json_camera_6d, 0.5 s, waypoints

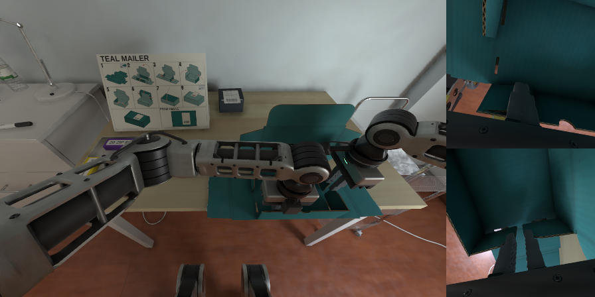R 316 100 457, 0 66 75, -1 -75 66, 15. L 146 163 435, -1 66 75, 100 0 0, 0. Base. Head 0 48. Camera 1215, 0 -67 -74
{"right": {"position": [0.316, 0.100, 0.457], "rotation": [-1.000, 0.010, -0.004, -0.010, -0.754, 0.656], "gripper": 0.015}, "left": {"position": [0.146, 0.163, 0.435], "rotation": [0.000, -0.751, 0.660, 1.000, 0.004, 0.005], "gripper": 0.000}, "base": [0.000, 0.000, 0.000], "head": [-0.001, 0.838]}

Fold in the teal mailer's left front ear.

{"right": {"position": [0.318, 0.111, 0.465], "rotation": [-1.000, 0.008, -0.003, -0.008, -0.743, 0.669], "gripper": 0.019}, "left": {"position": [0.137, 0.122, 0.424], "rotation": [0.003, -0.747, 0.664, 1.000, 0.004, 0.001], "gripper": 0.000}, "base": [0.000, 0.000, 0.000], "head": [-0.005, 0.837]}
